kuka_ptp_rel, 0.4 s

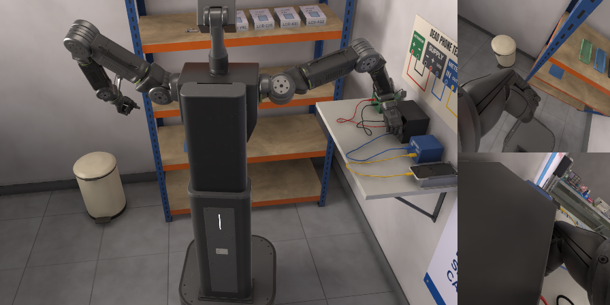R joints -42 117 -25 75 -67 66 -24, 237 -690 27, 2 -16 -99, -99 -17 0, 3, tips 14 29 90, 15 50 91, 6 38 53, -9 36 47, -18 35 43. L joints 14 136 -72 134 31 17 152, 273 395 113, 25 -78 -57, -53 -60 60, 0, tips 18 -37 68, 15 -40 105, 5 -37 63, -8 -33 56, -19 -32 50. Torso joints 713. Base. Camera -1220 -173 1026, 79 10 -60, 9 -99 -4

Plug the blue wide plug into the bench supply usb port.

R: PTP_REL {A1 0.34, A2 1.32, A3 -1.88, A4 2.84, A5 -2.49, A6 -3.49, A7 4.57}
R: GRIP(0.0)
